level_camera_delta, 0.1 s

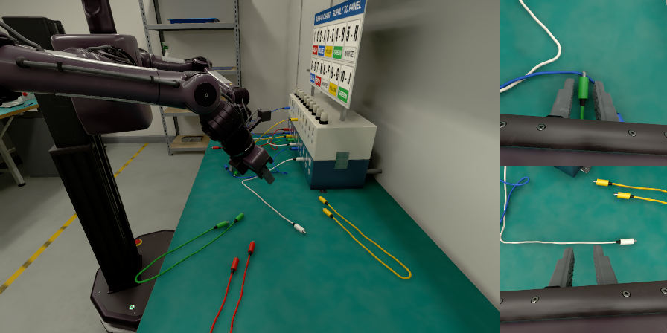R 33 310 541, 45 82 35, 61 1 -79, 24. L -63 427 806, -11 82 -56, -98 0 19, 24. Base. Camera 449, -1 46 89, 100 2 0

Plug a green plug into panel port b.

L500505501500500500500 B500500500
